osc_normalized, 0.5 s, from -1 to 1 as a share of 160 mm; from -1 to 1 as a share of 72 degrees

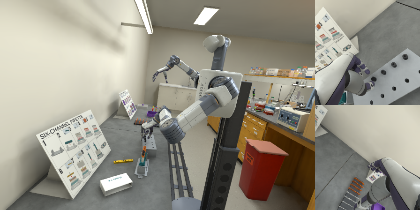R 376 -409 462, 0 0 -100, 100 0 0, 96, tips 15 -12 123, 21 106 124, 4 106 125, -13 107 122, -28 104 102. L 444 -22 95, 0 1 -100, -100 -5 0, 11, tips 15 -29 124, 15 -65 125, 6 -43 74, -10 -41 66, -21 -39 60. Base. Camera 434 1026 565, -4 -98 -22, -99 2 12

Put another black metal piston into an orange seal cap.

[0.000, 0.000, 0.000, 0.000, 0.000, 0.000, -1.00, 0.000, 0.000, 0.000, 0.000, 0.000, 0.000, 0.000, 0.000, 0.000, 0.000, 0.000, 0.000, 0.000, 0.000, 0.000, 0.002, -0.002, -0.143, -0.006, 0.001, 0.007, 1.00, 0.001, -0.055, 0.000, 0.001, 0.041, 0.001, 0.000, 0.000, 0.000, 0.000, 0.000, 0.000, 0.000, 0.000, 0.000, 0.000, 0.000, 0.000]
